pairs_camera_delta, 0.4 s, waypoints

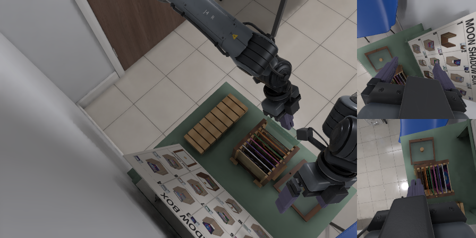R 314 13 849, 41 63 66, -73 66 -18, 2. L 271 182 642, -15 69 71, -97 4 -24, 94. Base. Camera 1039, -10 -36 -93

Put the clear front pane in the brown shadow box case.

R: position x=+4 y=+17 z=+44 rotation rx=-0.3 ry=+0.4 rz=-0.1 grip=-2 | base forward=+0 left=+0 turn_left=+0.0
